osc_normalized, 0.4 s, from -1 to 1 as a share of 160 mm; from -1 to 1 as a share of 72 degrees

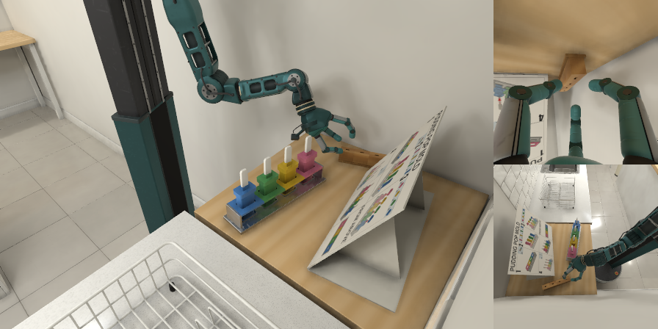R 579 24 986, 73 23 -64, 17 85 50, 49, tips 0 -34 152, 28 16 152, -29 16 152. Base. Camera 599 -906 1549, -28 76 -59, 95 32 -5

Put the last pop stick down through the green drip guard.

[0.068, 0.021, -0.054, 0.001, 0.002, 0.002, 0.33, 0.000, 0.000, 0.000, 0.000, 0.000, 0.000, 0.000, 0.000, 0.000, 0.000, 0.000, 0.000]
